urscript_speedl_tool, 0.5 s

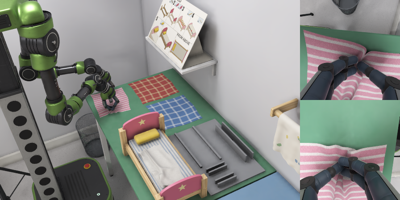R -344 1285 1606, -4 100 -1, -91 -5 -42, 0, tips 0 -20 142, 12 -13 140, -12 -13 140. L -384 1285 1766, -3 100 -1, 91 3 42, 0, tips 0 22 143, 12 6 144, -12 7 143. Base. Camera 1292, -5 61 79, 100 8 0

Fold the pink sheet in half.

speedl(in_tool([0.001, 0.001, -0.019, -0.01, 0.01, 0.00]), a=5) # right
rq_move(255) # right
set_thumb([0.000, 0.003, -0.001]) # right
set_index([0.000, 0.000, 0.000]) # right
set_middle([0.000, 0.000, 0.000]) # right
speedl(in_tool([-0.001, -0.001, -0.019, 0.00, 0.00, 0.01]), a=5) # left
rq_move(255) # left
set_thumb([0.000, 0.000, 0.000]) # left
set_index([0.000, 0.000, 0.000]) # left
set_middle([0.000, 0.000, 0.000]) # left
set_base([0.000, 0.000, 0.000])
